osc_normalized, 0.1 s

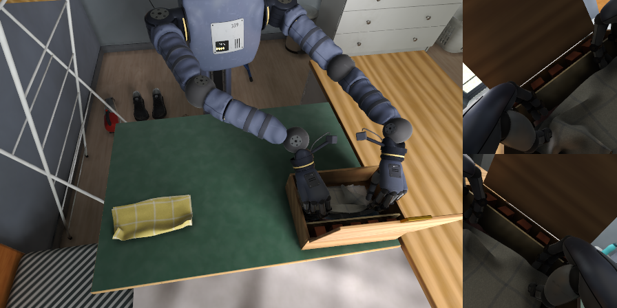R 770 74 65, 26 12 -96, 97 -3 25, 20, tips 15 30 125, 23 64 125, 6 64 125, -10 40 66, -22 39 59. L 802 238 66, 19 -22 -96, -89 36 -26, 19, tips 15 -30 125, 24 -64 126, 6 -64 125, -10 -40 66, -21 -39 60. Base. Camera 997 -274 799, -55 18 -82, 31 95 0

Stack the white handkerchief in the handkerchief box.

[-0.004, 0.002, 0.032, 0.000, 0.000, 0.000, 0.55, 0.000, 0.000, 0.000, 0.000, 0.000, 0.000, 0.000, 0.000, 0.000, 0.000, 0.000, 0.000, 0.000, 0.000, 0.000, -0.003, -0.002, 0.028, 0.000, 0.013, 0.000, 0.56, 0.000, 0.000, 0.000, 0.000, 0.000, 0.000, 0.000, 0.000, 0.000, 0.000, 0.000, 0.000, 0.000, 0.000, 0.000, 0.000, 0.000, 0.000]
